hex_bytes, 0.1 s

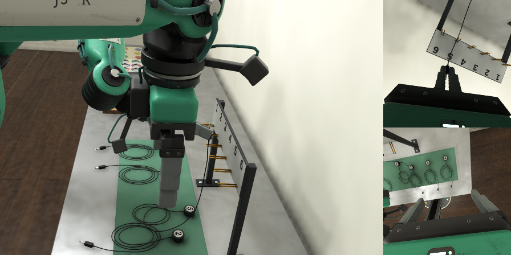R -7 271 377, 0 100 0, 14 0 -99, 110. L 62 351 616, 90 42 13, -24 23 94, 8. Camera 657, 5 49 87, 99 -11 0

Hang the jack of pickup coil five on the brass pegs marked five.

80080080080080080000089381184D8068028E1FFF
